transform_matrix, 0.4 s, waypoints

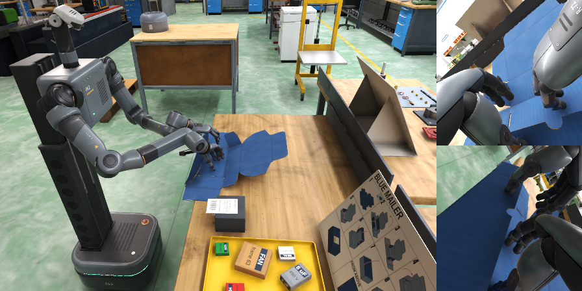R 630 -16 21, 36 0 -93, 12 99 5, 58, tips 15 9 124, 27 85 124, 6 83 124, -16 84 121. L 597 90 65, 28 10 -95, -92 -26 -30, 64, tips 16 -6 123, 27 -86 125, 6 -86 125, -16 -86 121. Base. Camera 763 -1159 843, -8 84 -53, 100 8 -4
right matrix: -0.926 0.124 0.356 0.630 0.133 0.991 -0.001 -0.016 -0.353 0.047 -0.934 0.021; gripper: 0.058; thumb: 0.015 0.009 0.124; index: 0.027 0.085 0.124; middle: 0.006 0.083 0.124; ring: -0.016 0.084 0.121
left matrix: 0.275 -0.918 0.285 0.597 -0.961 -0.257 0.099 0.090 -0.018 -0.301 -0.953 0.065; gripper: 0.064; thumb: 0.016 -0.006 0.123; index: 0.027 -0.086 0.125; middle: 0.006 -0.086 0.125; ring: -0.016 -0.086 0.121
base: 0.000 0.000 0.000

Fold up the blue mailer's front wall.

right matrix: -0.933 0.125 0.337 0.628 0.136 0.991 0.007 -0.021 -0.333 0.053 -0.941 0.002; gripper: 0.064; thumb: 0.022 0.003 0.123; index: 0.027 0.084 0.125; middle: 0.006 0.082 0.125; ring: -0.016 0.083 0.120
left matrix: 0.273 -0.922 0.275 0.601 -0.962 -0.256 0.095 0.090 -0.018 -0.290 -0.957 0.062; gripper: 0.051; thumb: 0.019 -0.018 0.123; ring: -0.017 -0.087 0.121
